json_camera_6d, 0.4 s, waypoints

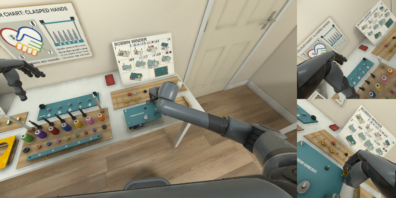R 33 15 710, 0 62 79, -32 -74 58, 16, tips 17 32 123, 25 64 124, 6 64 124, -13 41 58. L -435 -52 450, -1 62 79, 9 78 -61, 96, tips 17 13 122, 29 -106 123, 6 -107 125, -18 -107 121. Base. Head -5 52. Camera 646, 0 -62 -79
{"right": {"position": [0.033, 0.015, 0.710], "rotation": [-0.946, 0.255, -0.201, -0.325, -0.745, 0.583], "gripper": 0.016, "thumb": [0.017, 0.032, 0.123], "index": [0.025, 0.064, 0.124], "middle": [0.006, 0.064, 0.124], "ring": [-0.013, 0.041, 0.058]}, "left": {"position": [-0.435, -0.052, 0.450], "rotation": [0.996, -0.068, 0.062, 0.092, 0.784, -0.614], "gripper": 0.096, "thumb": [0.017, 0.013, 0.122], "index": [0.029, -0.106, 0.123], "middle": [0.006, -0.107, 0.125], "ring": [-0.018, -0.107, 0.121]}, "base": [0.000, 0.000, 0.000], "head": [-0.086, 0.906]}

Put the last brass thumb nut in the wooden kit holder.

{"right": {"position": [0.023, -0.019, 0.691], "rotation": [-0.946, 0.256, -0.200, -0.324, -0.745, 0.583], "gripper": 0.001, "thumb": [0.020, 0.052, 0.116], "index": [0.024, 0.051, 0.120], "middle": [0.006, 0.055, 0.120], "ring": [-0.013, 0.042, 0.057]}, "left": {"position": [-0.435, -0.052, 0.450], "rotation": [0.996, -0.068, 0.063, 0.092, 0.784, -0.614], "gripper": 0.096, "thumb": [0.017, 0.013, 0.122], "index": [0.029, -0.106, 0.123], "middle": [0.006, -0.107, 0.125], "ring": [-0.018, -0.107, 0.121]}, "base": [0.000, 0.000, 0.000], "head": [-0.088, 0.905]}
